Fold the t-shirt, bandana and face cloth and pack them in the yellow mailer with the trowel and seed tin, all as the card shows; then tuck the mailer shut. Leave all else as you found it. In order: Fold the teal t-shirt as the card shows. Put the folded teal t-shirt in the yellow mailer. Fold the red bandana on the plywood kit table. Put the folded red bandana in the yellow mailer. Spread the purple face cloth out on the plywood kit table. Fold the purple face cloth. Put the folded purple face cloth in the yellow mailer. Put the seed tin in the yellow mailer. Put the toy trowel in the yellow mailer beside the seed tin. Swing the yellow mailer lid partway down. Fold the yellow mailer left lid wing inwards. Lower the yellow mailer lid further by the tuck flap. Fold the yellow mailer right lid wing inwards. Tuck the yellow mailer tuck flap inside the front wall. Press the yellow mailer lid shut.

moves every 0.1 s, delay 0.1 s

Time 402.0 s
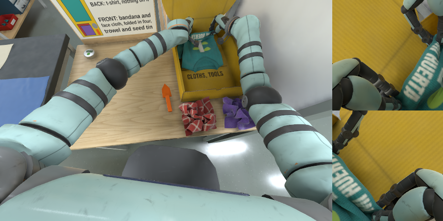C569 R556601402483588545470452582002t514529605i519543605m504543606e571580291 L526600399516588545470547417001t512468606i518455606m503453605e457568309 E507555

R499505500 L499506500
L499502499
hold
R499498498
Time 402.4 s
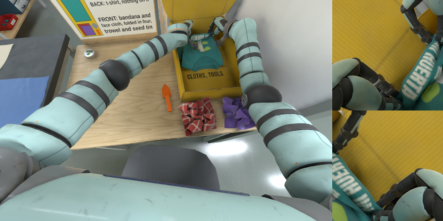C569 R556603403483587545469452582002t514529605i519543605m504543606e570579291 L526603400516588546470548418001t512468606i518455606m503453605e459569309 E507555

hold
hold
hold
hold
R500497497
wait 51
R499493497 L499494497
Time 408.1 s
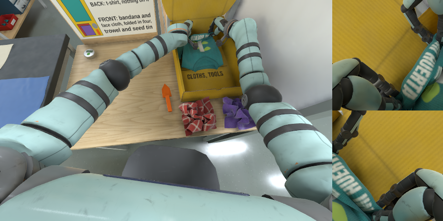C569 R556603403483588545469452582002t514529605i519543605m504543606e570579291 L526603400515588546470548418001t512468606i518455606m503453605e459569309 E507555

R499489496 L499489496
R500486494499500500500 L499486495499500500500
R500483494 L499484495498500500500
R499481494499500500500 L500481494
